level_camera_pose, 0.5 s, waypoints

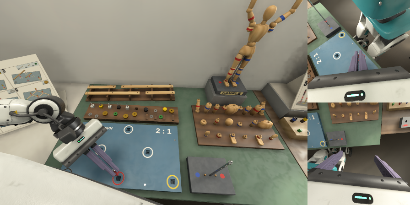R 387 265 30, 0 100 0, 96 0 -28, 128. L -131 455 101, 50 79 -36, -59 0 -81, 4. Base. Head 16 50. Camera 565, 0 76 65, 100 0 0
R597566257500600500596500472128 L467614275550579464441500419004 B500500500 E500500

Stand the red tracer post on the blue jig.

R597566258 L467621274547579460436500423000
